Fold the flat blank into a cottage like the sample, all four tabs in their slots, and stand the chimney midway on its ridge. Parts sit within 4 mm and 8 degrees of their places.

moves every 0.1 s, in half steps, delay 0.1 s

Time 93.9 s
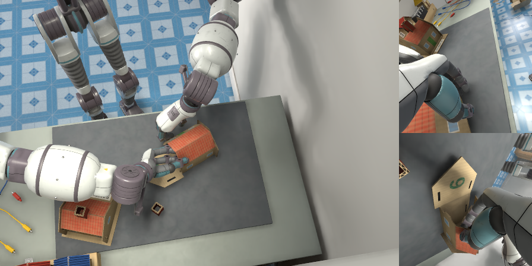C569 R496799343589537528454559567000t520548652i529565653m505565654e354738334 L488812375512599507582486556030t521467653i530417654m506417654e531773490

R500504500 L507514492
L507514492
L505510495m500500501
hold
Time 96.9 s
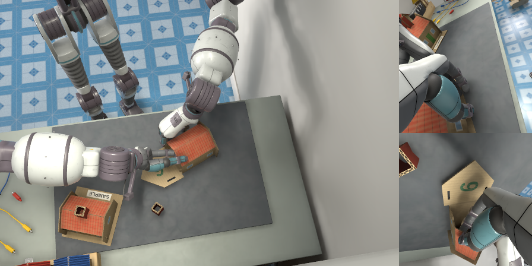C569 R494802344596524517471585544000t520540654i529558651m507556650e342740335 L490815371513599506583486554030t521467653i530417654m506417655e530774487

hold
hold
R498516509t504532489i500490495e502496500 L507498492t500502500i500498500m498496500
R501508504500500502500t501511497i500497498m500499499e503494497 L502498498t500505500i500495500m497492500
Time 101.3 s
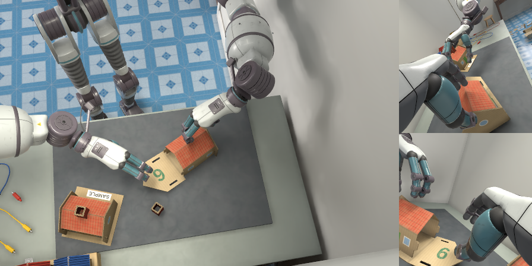C569 R463791333558580485559446440064t521516653i530600655m506600654e315708332 L509783363484598489583519553069t521486653i530398654m505397655e537766486

R484560483480556484500e557606508
R489546488483544487500e553586511
R494526493488528492500e537552509
Re517524504
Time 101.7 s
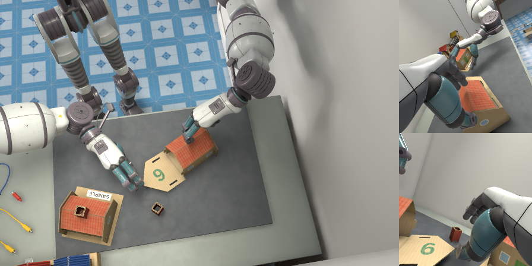C569 R459801328556570455528433431064t521516653i530600655m506600654e325728334 L510782363484598489583519553069t521486653i530398654m505397655e537766486

hold
hold
R506500489500492502500 L498508498500496502500
R511504477500486502500 L498518498500492502500
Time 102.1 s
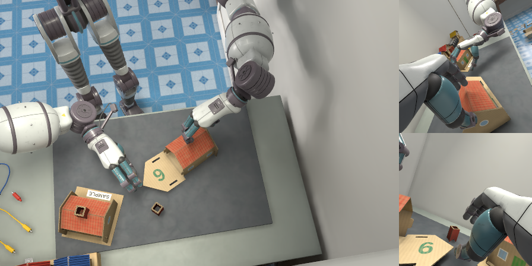C569 R459801328555569453527432431064t521516653i530600655m506600654e327731334 L509783363484598489583519553069t521486653i530398654m505397655e537766486

R511524475500486502500 L495526497500490502500
R510542481500490500500e510508500 L493530497500490502500
R510546490e518514500 L493526497500492502500
R509536496 L496520499500494500500
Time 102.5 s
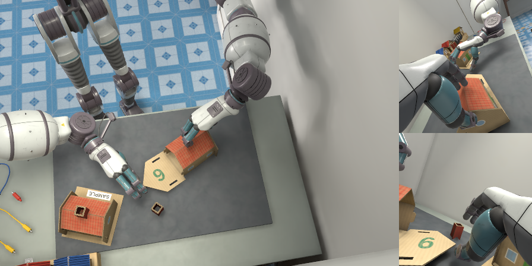C569 R461807324558570458533432434064t521516653i530600655m506600654e326730334 L508788362483598489578520559069t521486653i530398654m505397655e535768488

R513518503 L498516498500496500500
R518508508 L498518500500498500500
R522500509 L500518500
R524498509 L500516500
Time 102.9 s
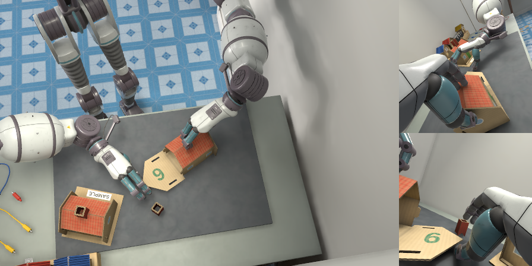C569 R465811324558569458533432434064t521516653i530600655m506600654e330733335 L508791362484598488577520561069t521486653i530398654m505397654e534770489

R522484509502498500500e517494492 L500518500m501501500
R523468511503496497500e508482490
R530452516509490494500t501500500e500474490
R540448522516484490500e494470491
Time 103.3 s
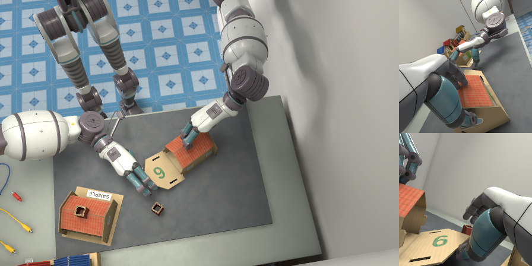C569 R470807327560569460534433434064t520516653i530600655m506600654e333732334 L508792362482598487577522560069t521486653i531397654m505396654e534771490

R544452523520480490500e494472491
R545462521520480488500t502500501e499480494
R543476517514486491500e509492496 Li499501501m502502501
R536484515507492494500e520498496 Li498501501
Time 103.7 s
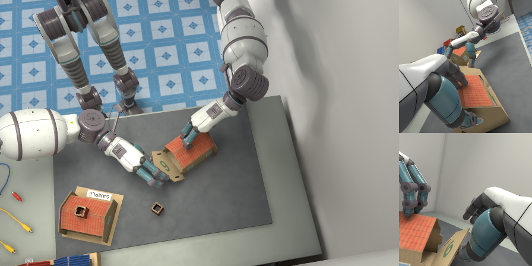C569 R479797333570569479538440430065t521515653i530600655m506600654e333727332 L508792362482597487576522560069t521486653i531397654m505396654e533771490

R528490515
R523490513
R521490512 Lm502503501
R517492511 Li498501500
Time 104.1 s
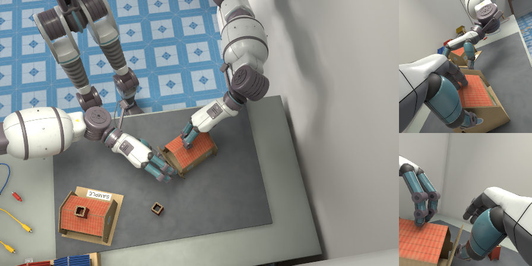C569 R484795337571568482539440430064t521515654i530600655m506600654e337727331 L508792362482597486576523560069t521486653i531397655m505396654e534771490

R514494507t502501499
R514496507 Li497500499
R511498506e514496497
R509498506
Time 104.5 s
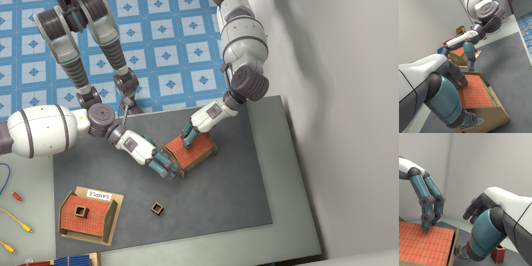C569 R487794339571568481539440430064t520516653i530600655m506600654e340728331 L508792362482597486577522560069t521486653i530398655m505397655e534771490

R511498506
R511498506
Rt505500501 Lm503502501
R506500501
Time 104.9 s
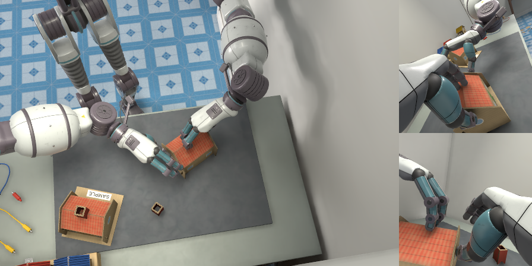C569 R488794340571568481539440430064t518516652i530600655m506600654e342728331 L508792362482597486577522560069t521486653i530397654m505397655e534771490

Rt507500501 Lm503502500
Rt508500501
R504498499t509499501i500501500m500501501 L500512502i497500500
R491484486502502500500t510498501 L502492502
R479472468504508501500m500501500e474472495 L504470507
R482482443515526511500e502466491 L510452527
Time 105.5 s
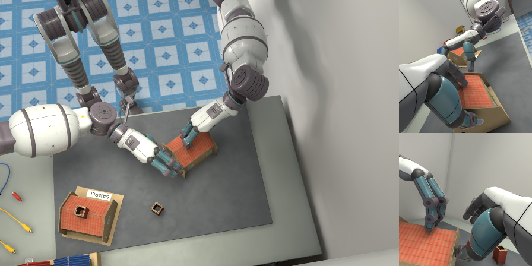C569 R488793339570569482540441430066t523515654i530601655m506601655e340727331 L508791362482598487577522561069t521487653i529397654m507398654e534770490

R493506430527544521500t496500500e541472491 L515450552i502500500m499499500
R498520433533554528500t494501499e563478491 L520468573m498498500
R496516442531556532500e570480493 L524480585
R491514447531558532500e572482495 L525488589
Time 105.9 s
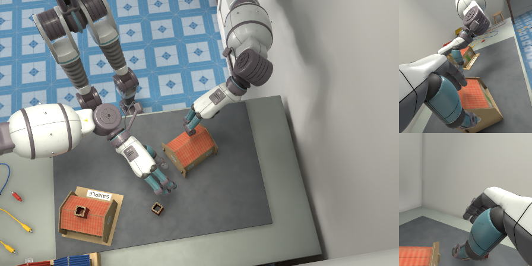C569 R484792325556579477524457413066t524514654i530601655m506601654e345721329 L511782371484598488577520561068t521487653i529397654m507398654e538766498

R489512447531558532500e577486498 L520488586e508482584
R487512448531556532500e578490500 L515492570
R488512445533556532500e579494504 L511494551
R488514443533556532500e581500507 L507498525
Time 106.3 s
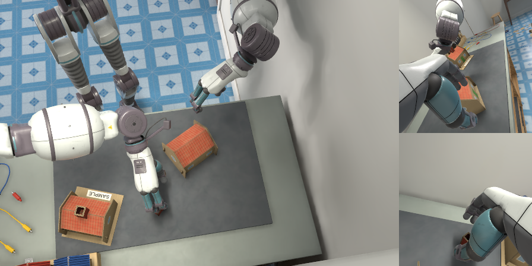C569 R481795314529594480493482402066t522515653i530601655m506601654e359718328 L515779389484598488577520561069t521487653i529397654m506397654e540762516

R490512445531554530500e582502511
R491514457526546525500e570506514
R493508469518534519500
R494506483508518510500
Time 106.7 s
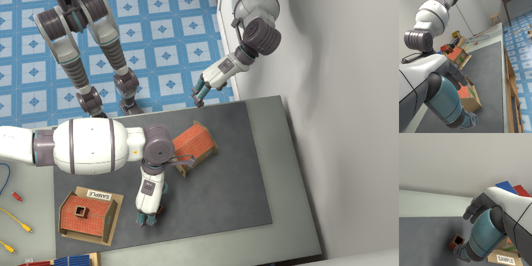C569 R478798304505600496458499409066t522515653i530601655m506601654e374718330 L516779392484598488577520561069t521487653i529397654m506397654e541760519

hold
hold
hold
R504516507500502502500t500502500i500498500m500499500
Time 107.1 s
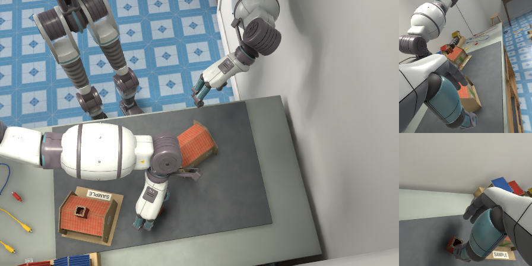C569 R477798302500600500451500413066t522515653i530601655m506601654e378719331 L516779392484598488577520561069t521487653i529397654m506397654e541760519

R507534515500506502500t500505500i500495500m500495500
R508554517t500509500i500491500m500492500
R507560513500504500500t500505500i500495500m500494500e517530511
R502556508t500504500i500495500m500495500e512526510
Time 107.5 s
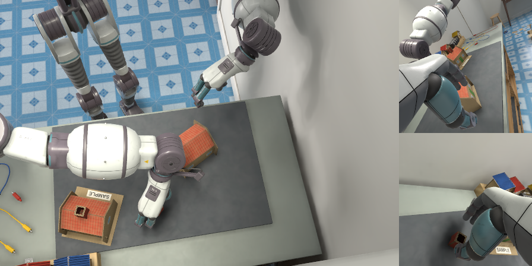C569 R478804304499600500449500414057t522519653i530596655m506597654e381723332 L516779392484598489577520561069t521487653i529397654m506397654e541760519

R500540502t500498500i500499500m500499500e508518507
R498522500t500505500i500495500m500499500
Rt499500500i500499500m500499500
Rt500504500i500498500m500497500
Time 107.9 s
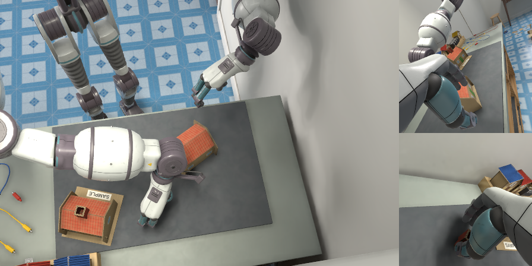C569 R478813305499600501448500415050t522522653i530592655m506593654e383727334 L516779392484598488577520561069t521487653i529397654m506397654e541760519

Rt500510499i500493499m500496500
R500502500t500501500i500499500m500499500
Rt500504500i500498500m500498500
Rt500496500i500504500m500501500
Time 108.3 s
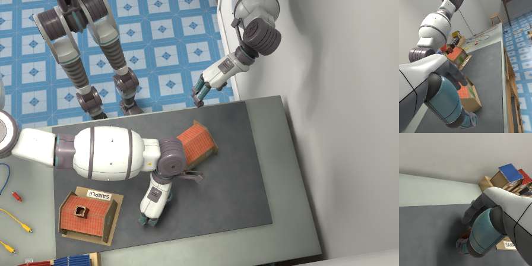C569 R478813305499600500448500415038t522529653i530586654m506590654e383727334 L516779392484598488577520561069t521487653i529397654m506397654e541760519

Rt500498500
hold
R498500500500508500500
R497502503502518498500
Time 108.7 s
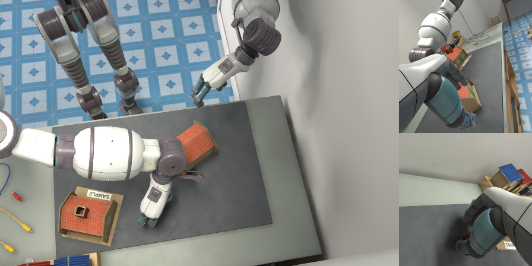C569 R478813305499600500448500415044t521526653i530590654m506590654e383727334 L516779392484598488577520561069t521487653i529397654m506397654e541760519

R493502506503528497500
R491502504503534497500
R491502504503536497500
R493504508505534497500e512512508
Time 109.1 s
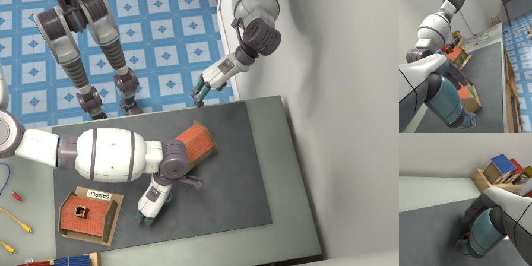C569 R477813306502600502433503426044t521526653i530590654m506591654e384729335 L516779392484598488577520561069t521487653i529397654m506397654e541761519

R495502507503530497500
R497500505502524498500
R499502506502516500500
R505500505500506500500
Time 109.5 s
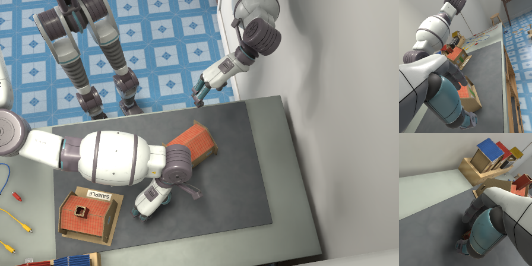C569 R476814307505600504419506442044t521526653i530590654m506591654e386732337 L516779392484598488577520561069t521487653i529397654m506397654e541760519

R509496506498500502500
R512498508497500505500
R514498509497500505500
R514498509497500503500
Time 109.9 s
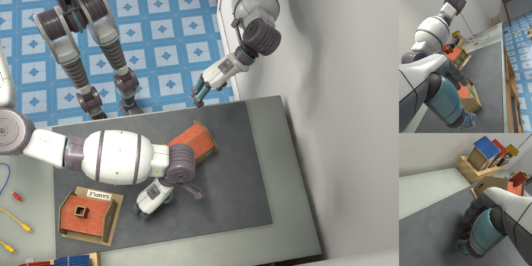C569 R477813309504600503417505445044t521526653i530590654m506591654e389733338 L516779392484598488577520561069t521487653i529397654m506397654e541760519

R512496508497500503500
R511498506497500503500
R511498506497500503500
R509498506498500502500
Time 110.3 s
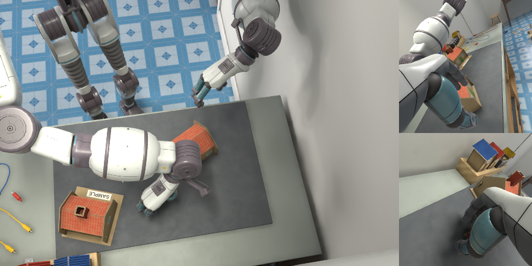C569 R480813310502600501417502445044t521526653i530590654m506591654e393733339 L516779392484598488577520561069t521487653i529397654m506397654e541760519

hold
R502500502
hold
hold
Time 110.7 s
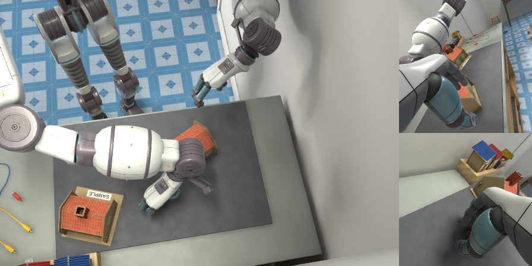C569 R481813311500600500417500445044t521526653i530590654m506591654e395733340 L516779392484598488577520561069t521487653i529397654m506397654e541760519

R500476500t500498500i500502500m500502500 L497500507
R498452500500496500500t500494500i500505500m500505500e489472486 L495500515
R492450502497480495500t500493500i500507500m500506500e460464474 L491498522
R482470504493464487500e430472468 L489500527
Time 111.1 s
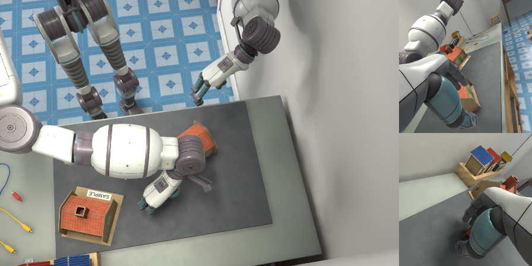C569 R481805311502600499420501440053t521522653i530595654m506595654e391728337 L515779395484598488577520561069t521487653i529397654m506397654e541760522

R475490505494454483500e409482468 L485500528
R474492503494452481500e404482472 L487498527
R476496503494450481500e403484476 L487498527
R477502505494450481500e402488480 L491502526
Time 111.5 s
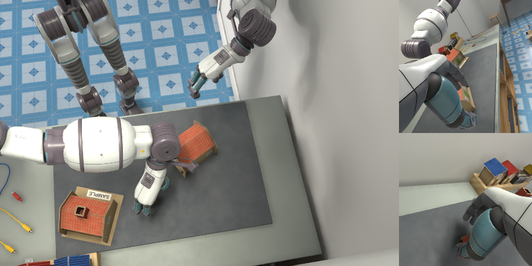C569 R477803312514599496442505419057t521519653i530597654m506597654e377725332 L513779400484598488577520561069t521487653i529397654m506397654e540758527

R478500503494450481500e399488485 L492500522
R478498503494450481500e398488491 L493500516
R476498503494452481500e397490497
R476498501494452481500e398492501
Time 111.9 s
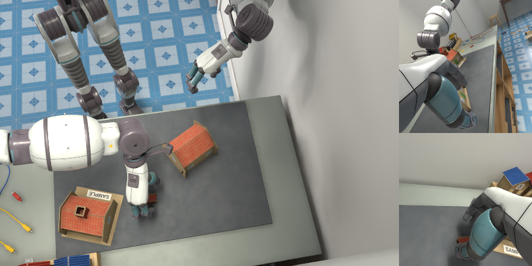C569 R473803313527596499476506403058t521519653i530597654m506597654e356722329 L511779405484598488577520561069t521487653i529397654m506397654e540757532

R478500501494450481500e399492505 L500498500
R478502501496452480500e404494508 L500500500
R480500500496460482500e422494509
R486498501497472486500
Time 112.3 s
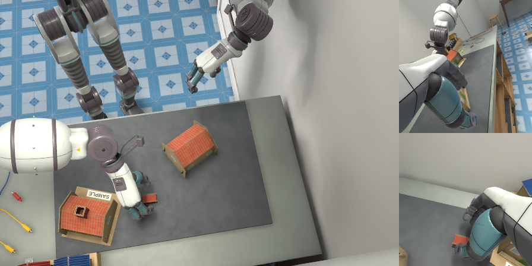C569 R469803314538592506511502401058t521519653i530597654m506597654e336720330 L511779404484598488577520561069t521487653i529397654m506397654e540756532

R494500501498484492500
R500500498
hold
hold
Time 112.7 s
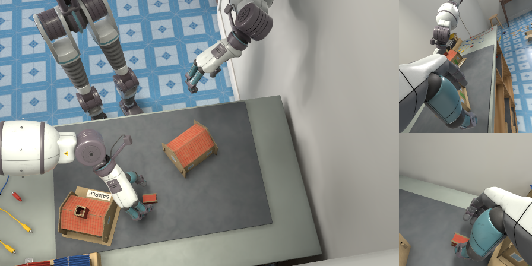C569 R468802314541591509521500402058t521519653i530597654m506597654e329720331 L511779404484598488577520561069t521487653i529397654m506397654e540756532

hold
hold
hold
R500498498
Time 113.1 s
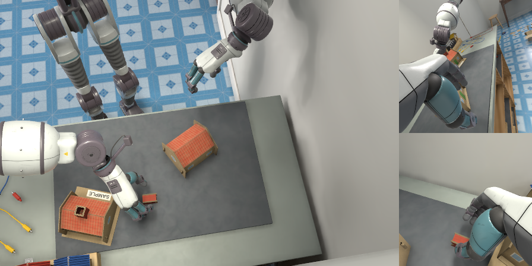C569 R468802314542591509521500402058t521519653i530597654m506597654e329720331 L511779404484598488577520561069t521487653i529397654m506397654e540756532

hold
hold
hold
R500512502500504500500t500503500i500499500m500499500
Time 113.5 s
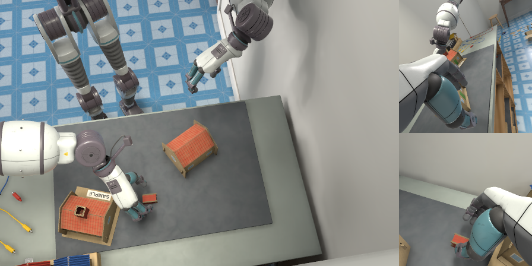C569 R468802314542591509521500402058t521519653i530597654m506597654e329720331 L511779404484598488577520561069t521487653i529397654m506397654e540756532

R501522504500506500500t500506500i500496500m500495500
R503534505500508500500
R505536503500510500500t500504500i500496500m500495500e517522503
R503542503i500496500e517522503
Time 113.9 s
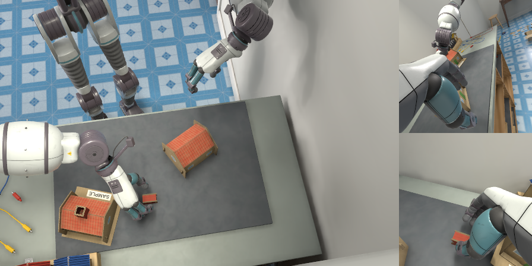C569 R468807314542590507517500401049t521524653i530594654m506593654e330723331 L511779404484598488577520561069t521487653i529397654m506397654e540756532

R500540500t500506500i500496500e511520504
R498536500t500499500i500500501
R500524502t500499500i500500501
R500512500t500498500
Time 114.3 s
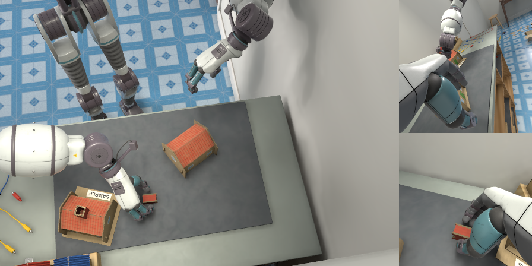C569 R468815314542591507515500401044t521527653i530591655m506591654e333727332 L511779404484598488577520561069t521487653i529397654m506397654e540756532

hold
Ri500499499
hold
Rt500501500i500497499m500499500
Rt500504500i500496500m500495500
R502500502
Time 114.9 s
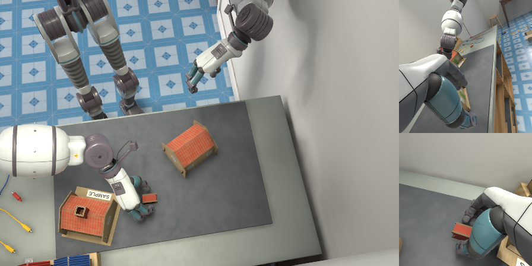C569 R468816314542590506515500401044t521526653i530590654m506590654e333728332 L511779404484598488577520561069t521487653i529397654m506397654e540756532

Rt500504500i500497500m500495500
R502496500t500503500i500496500m500495500
R502472500t500503500i500496500
R502446502496498501500t500503500i500496500m500495500e494470493
